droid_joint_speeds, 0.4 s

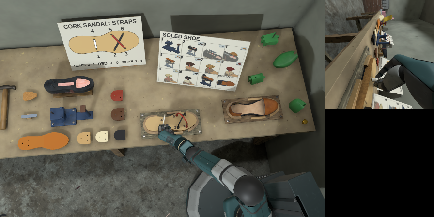R joints 67 21 129 -37 -48, 267 -527 58, -19 -71 -68, 85 -47 25, 0, tips 10 38 123, 16 57 126, 7 44 70. Torso joints 481. Base. Camera 394 -233 1482, -10 -26 -96, -93 36 0

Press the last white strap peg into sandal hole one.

[0.00, 0.07, 0.06, -0.26, 0.09, 1.00, 0.001, 0.011, -0.005, 0.002, -0.011, -0.005, 0.000, 0.000, -0.003, 0.000, 0.000, 0.000, 0.000]
